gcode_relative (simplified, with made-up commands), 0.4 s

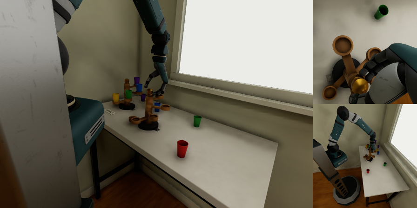R 468 -220 197, 9 59 -80, -12 -79 -60, 38, tips 15 20 124, 21 73 125, 4 73 125. Base. Camera -238 -230 367, 94 -3 -33, -1 -100 6

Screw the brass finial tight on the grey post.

G91 G1 X4.3 Y3.3 Z-0.2 A-0.2 B0.0 C50.7 S36.5
